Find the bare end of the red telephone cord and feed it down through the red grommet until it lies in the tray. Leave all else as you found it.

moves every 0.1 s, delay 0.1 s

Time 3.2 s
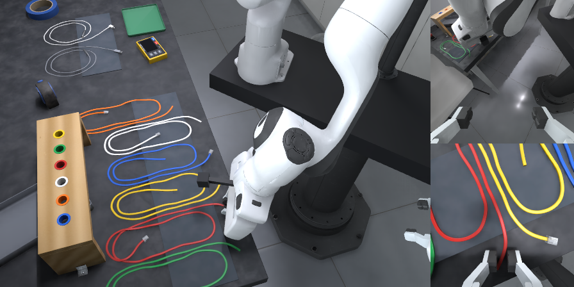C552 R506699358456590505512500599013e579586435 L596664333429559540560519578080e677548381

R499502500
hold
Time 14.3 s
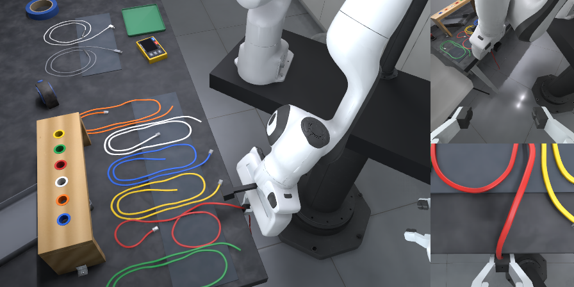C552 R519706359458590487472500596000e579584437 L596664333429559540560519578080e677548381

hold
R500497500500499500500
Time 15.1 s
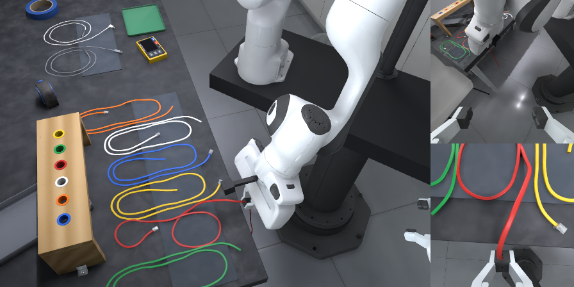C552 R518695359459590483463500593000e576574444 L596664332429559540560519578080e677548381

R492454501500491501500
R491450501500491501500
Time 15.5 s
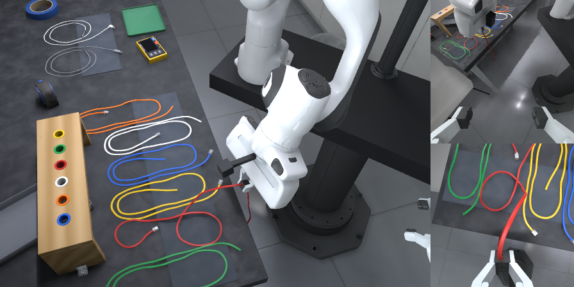C552 R515674360462589477450500587000e570561457 L596664332429559540560519578080e677548381

R486448502500491501500
R486449503500492501500
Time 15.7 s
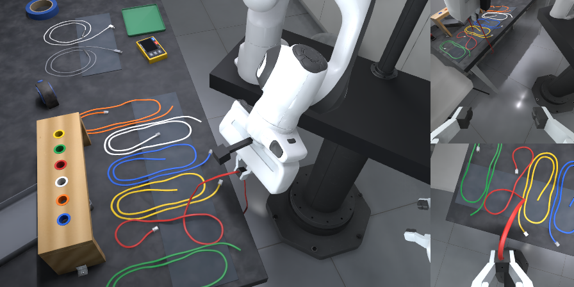C552 R513665360463590475445501584000e567558461 L595664333429559540560519578080e677548381

R484450503500492501500
R481453503500492501500
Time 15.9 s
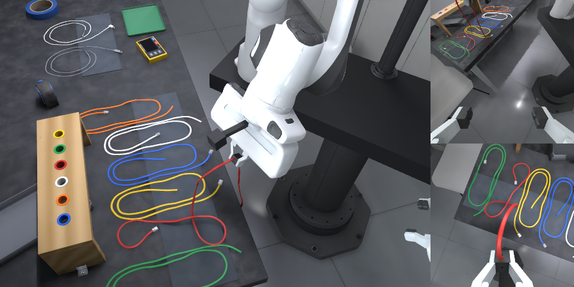C552 R509651361465589472438501578000e562552472 L595664333429559540560519578080e677548381

R477456504500492501500
R471461506500492501500
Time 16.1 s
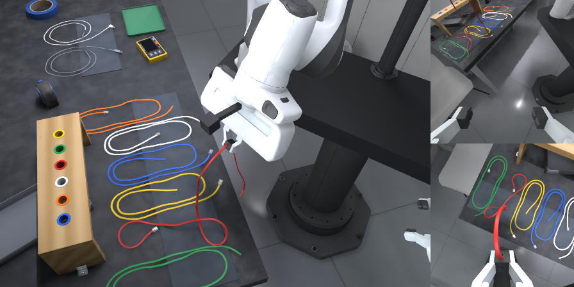C552 R504642362467589469433500574000e560550477 L596664332429559540560519578080e677548381

R467464507500491500500
R463469507500491500500
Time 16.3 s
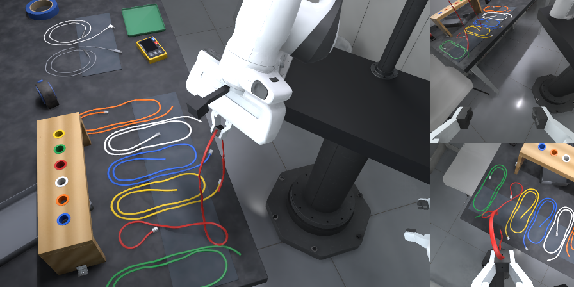C552 R498633363469589467428500569000e557549480 L596664333429559540560519578080e677548381

R459473508500492500500
R455478510500492500500
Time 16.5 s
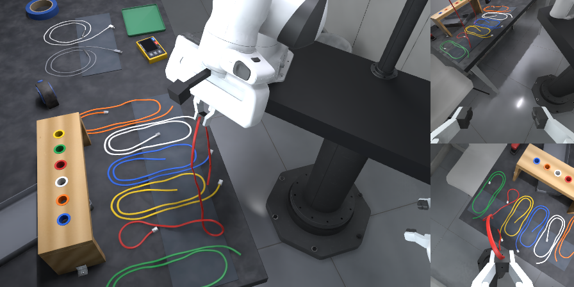C552 R489627365471589465423500563000e554548482 L596664333429559540560519578080e677548381

R451481511500491500500
R450482511500491500500
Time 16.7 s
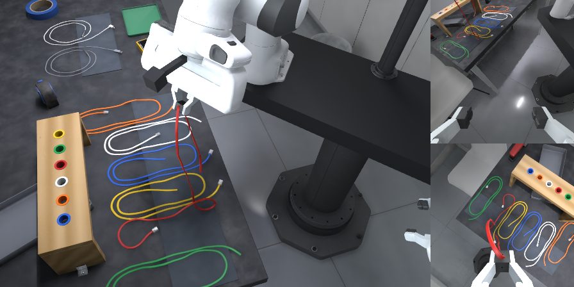C552 R482623367473589463420500559000e552547482 L596664332429559540560519578080e677548381

R451482510500492500500
R453483511500492501500
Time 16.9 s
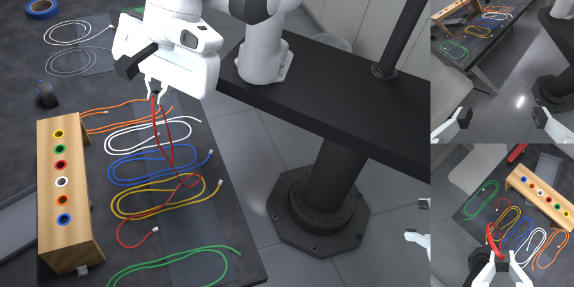C552 R468619370477589461414500551000e544546482 L596664332429559540560519578080e677548381

R456485510500493501500
R462487509500494500500
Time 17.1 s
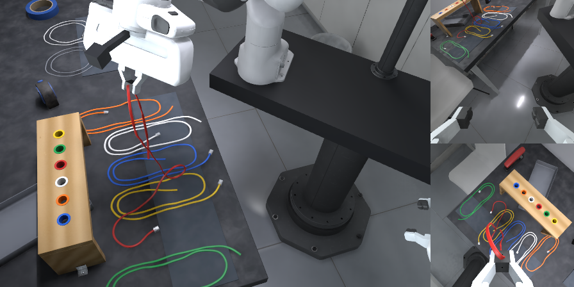C552 R457615372479589460411500546000e539546482 L596664332429559540560519578080e677548381

R468489507499495500500
R474491506499496500500
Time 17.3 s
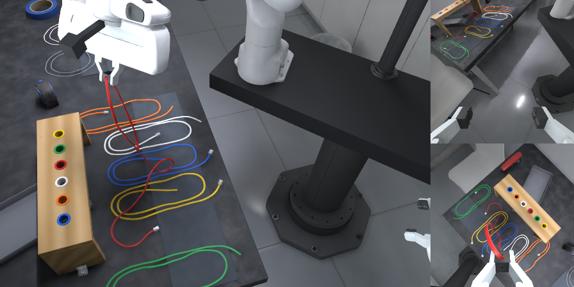C552 R449612374481589459409500541000e535546481 L596664332429559540560519578080e677548381

R480493504500497500500
R487495503
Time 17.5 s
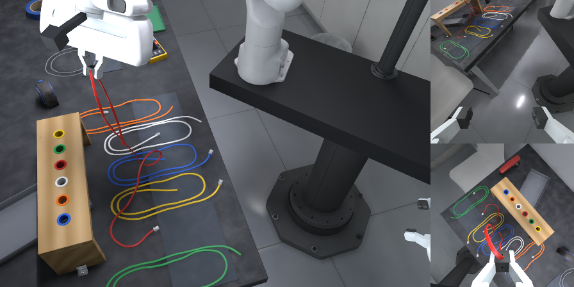C552 R444610375483589458408500538000e533547481 L596664333429559540560519578080e677548381

R493497502500499500500
R497498501
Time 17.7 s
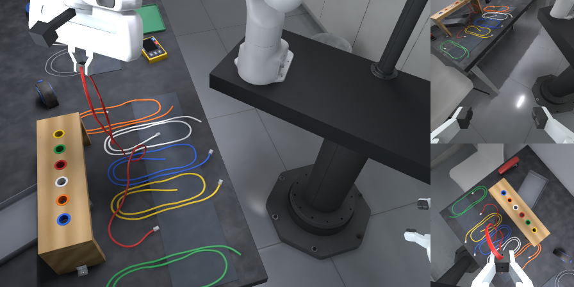C552 R442609375483589458407500537000e532547480 L596664333429559540560519578080e677548381

hold
hold
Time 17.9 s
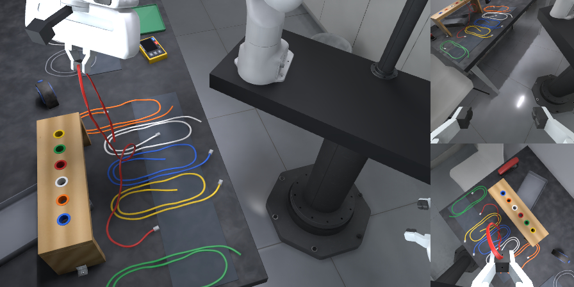C552 R441609375483589458407500537000e532547480 L595664332429559540560519578080e677548381

R500500500
hold
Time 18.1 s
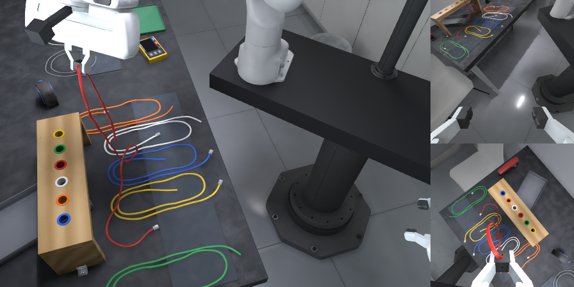C552 R441609375483589458407500537000e532547480 L596664333429559540560519578080e677548381

hold
hold
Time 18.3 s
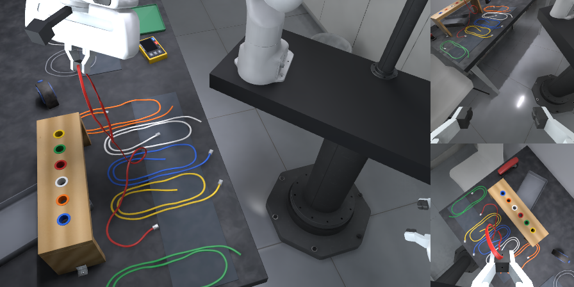C552 R441609375483589458407500537000e532547480 L596664332429559540560519578080e677548381

hold
hold
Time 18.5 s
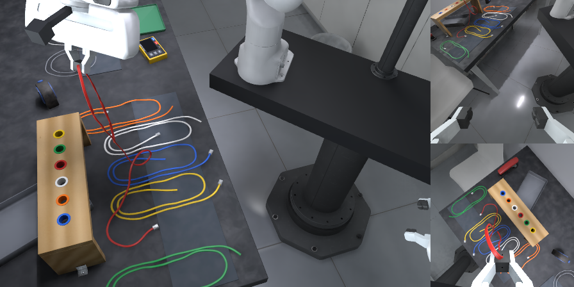C552 R441609375483589458407500537000e532547480 L596664332429559540560519578080e677548381

hold
hold
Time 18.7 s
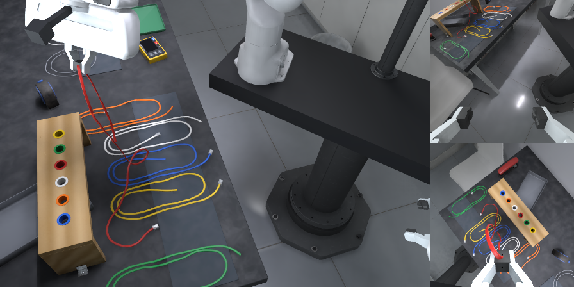C552 R441609375483589458407500537000e532547480 L596664333429559540560519578080e677548381

hold
hold
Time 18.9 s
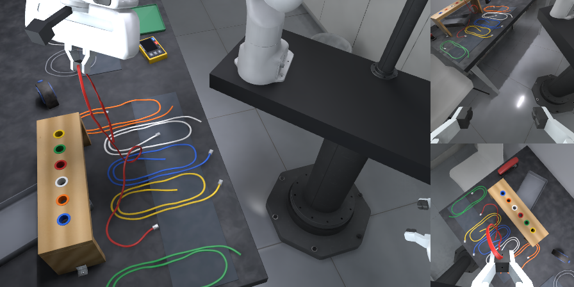C552 R441609375483589458407500537000e532547480 L596664333429559540560519578080e677548381

hold
hold
